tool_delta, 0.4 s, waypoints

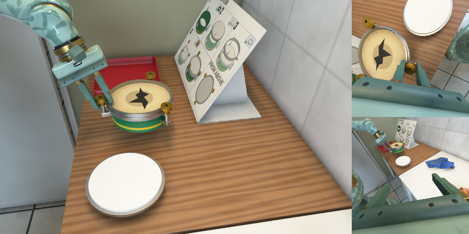R -209 228 -40, 36 47 81, 93 -11 -35, 110. L -177 385 551, 38 91 -15, -89 32 -32, 27. Base. Camera 504, 0 62 79, 100 0 0

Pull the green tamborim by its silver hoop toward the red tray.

R500500500 L505493503508493479473 B500500500
